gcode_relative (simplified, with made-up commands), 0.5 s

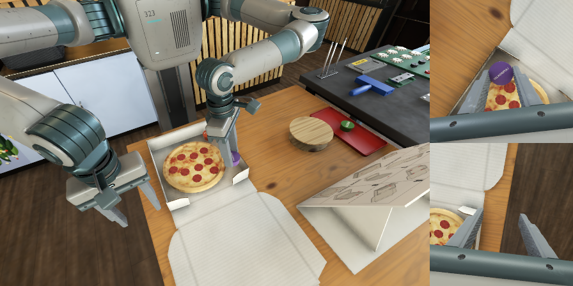R 665 -302 122, 0 7 -100, -1 -100 -7, 70. L 604 -17 91, 10 9 -99, 67 -74 0, 45. Base. Camera 952 -224 571, -63 28 -72, 46 89 -6

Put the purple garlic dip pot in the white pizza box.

T2 G91 G1 X0.3 Y-0.5 Z-51.1 A0.3 B0.3 C0.1 S54.7
